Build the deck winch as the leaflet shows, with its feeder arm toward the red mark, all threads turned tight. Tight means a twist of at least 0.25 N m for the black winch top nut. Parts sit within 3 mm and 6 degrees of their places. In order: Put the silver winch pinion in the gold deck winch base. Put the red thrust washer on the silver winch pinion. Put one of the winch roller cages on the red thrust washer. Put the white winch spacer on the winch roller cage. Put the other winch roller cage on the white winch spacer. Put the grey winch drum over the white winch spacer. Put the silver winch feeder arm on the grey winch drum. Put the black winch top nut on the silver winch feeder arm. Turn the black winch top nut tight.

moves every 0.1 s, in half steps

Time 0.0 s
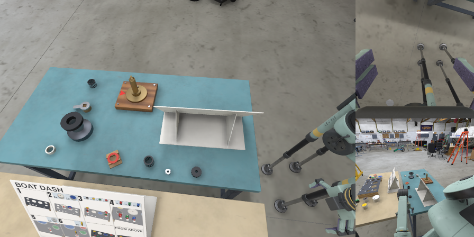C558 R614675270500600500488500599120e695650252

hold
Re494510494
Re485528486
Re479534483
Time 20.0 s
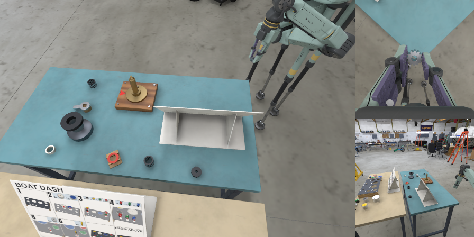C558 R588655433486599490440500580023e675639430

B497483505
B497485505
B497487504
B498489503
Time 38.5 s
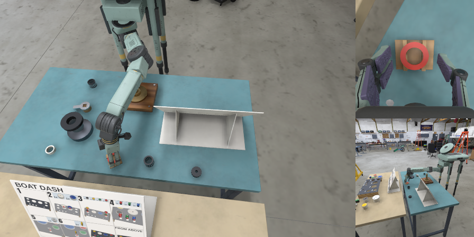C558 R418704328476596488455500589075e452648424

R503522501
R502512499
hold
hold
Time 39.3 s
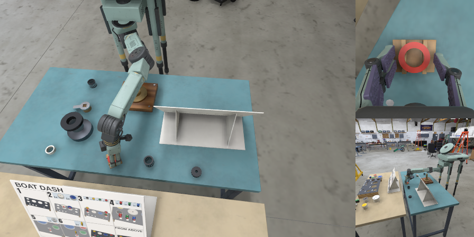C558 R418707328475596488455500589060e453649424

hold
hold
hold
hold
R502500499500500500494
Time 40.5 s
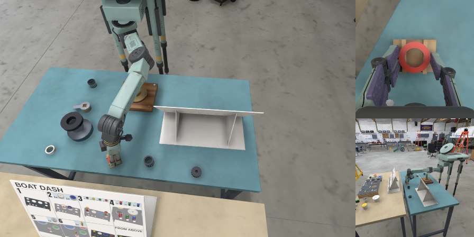C558 R418707328475596488455500589051e453650424

R505454511500516500500
R513444530500548500500
R520452551500580500500
R525460565500600500500
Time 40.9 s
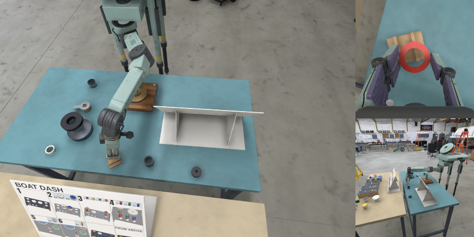C558 R421698334473596496485500599051e454647425

R525462570502606499500
R527464569502608499500
R528464570502610499500
R527464569502608499500
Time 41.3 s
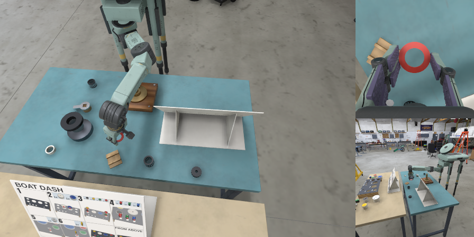C558 R426690348478596515558501581051e457645427

R527464569502608499500
R529464567502606499500
R529464567502608499500
R529462567502608499500
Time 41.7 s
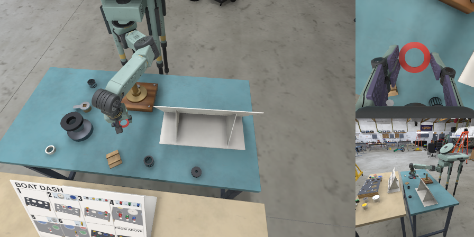C558 R432683362495596526599500517051e461639432

R529462567502608499500
R529464565502606499500
R529464565502608499500
R528464566502608499500
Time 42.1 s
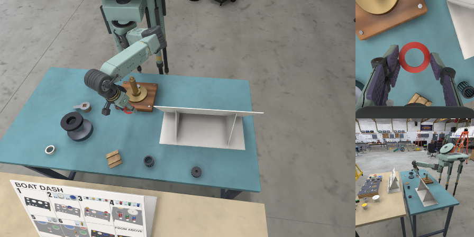C558 R438675376516596521582499443051e470633441

R525464565502608499500
R519468564503606501500
R513472566503608501500
R507476568500606500500
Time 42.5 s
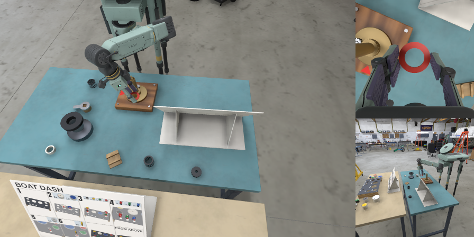C558 R442668390527596504517499402051e482630455

R502478567500606500500
R495482568503606501500
R491486569503606501500e547520570
R484492569502608499500e543516575
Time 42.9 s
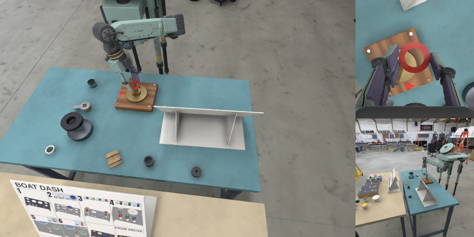C558 R442664404522596484444499417051e494635469

R478494571502606499500e540520570
R474498566501596502500e534530557
R474500558501586502500e526528550
R479500543501564502500e519524531
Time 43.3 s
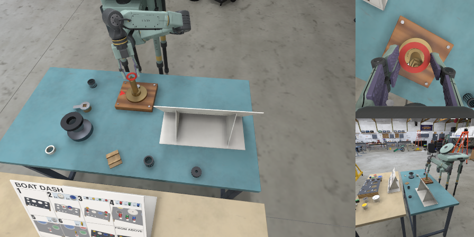C558 R437663418508596473404500472051e501640482

R486500529503542501500e512512521
R495502513503520501500e505502514
hold
R498500501500502500500
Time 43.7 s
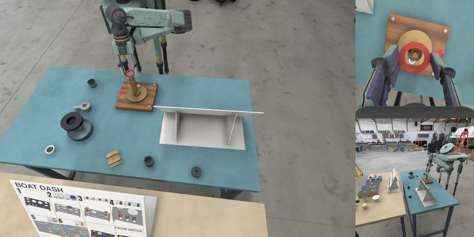C558 R436663422502596473400500491051e502641485

hold
R499502498
R499518498
R500534500
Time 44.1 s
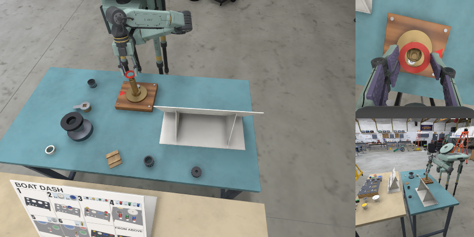C558 R435666421502596473400500492051e502642485

R500542500498500501500
R500540500
R500530500
R500524500
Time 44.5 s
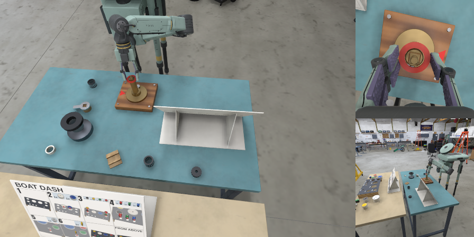C558 R435673421502596472400499492051e504646486

R500530500
R500542500
R500554500
R500560500
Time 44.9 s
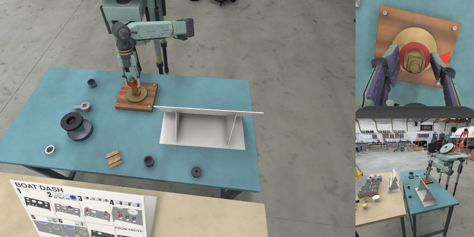C558 R435683421502596473400499492051e506651486

R500562500e507526507
R500560500
R500550500
R500536500
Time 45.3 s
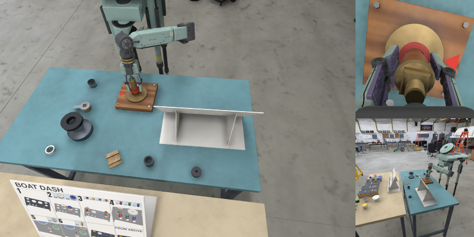C558 R435695421502596473400499492051e507656487

R500518500
hold
hold
hold
R500500500
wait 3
R500500500500500500512
hold
hold
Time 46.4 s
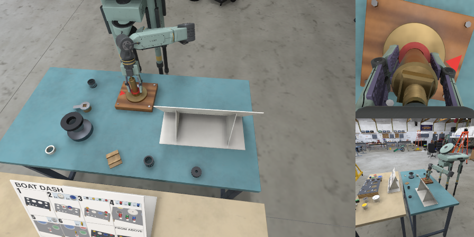C558 R435696421501596472400499492051e508658487

hold
hold
hold
hold
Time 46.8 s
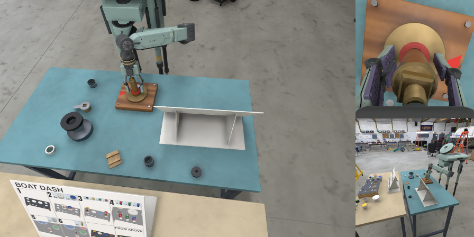C558 R435696421502596472400499492064e508658487

hold
R500492500
R500472500
R500446500
R500422500
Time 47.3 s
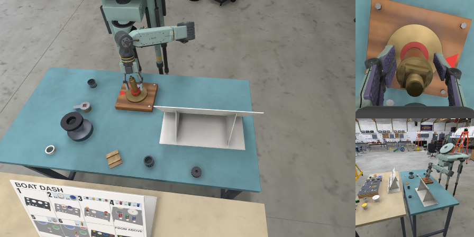C558 R435690421502596472400499492064e507655487

R500406500
R500394500
R491398504503500501504
R466414511504500499500
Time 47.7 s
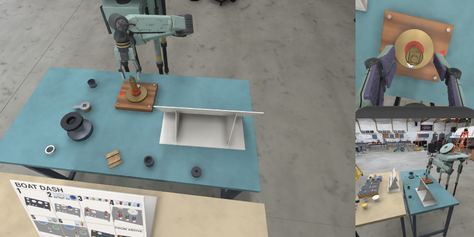C558 R435669422501596473400499492064e504645485

R440438519507500500500e464430471
R415470528507500500500e460442455
R404498533510500500500e460464433
R400520534511500502500e457476425
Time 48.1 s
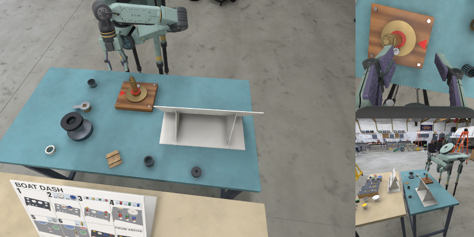C558 R419661427502598478400500492067e495633475

R403538532511500502500
R407552534511500502500e453492423
R413558532511500502500e453514409
R415562528511500502500e447522403
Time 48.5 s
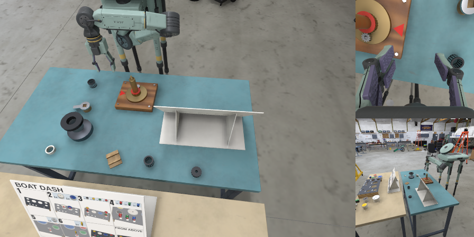C558 R400671434501599485400500492068e486630459

R414566529511500502500e437522407
R412564531508500502500e429524410
R414564529508500502500e423530412
R415562528509500503500e420536417
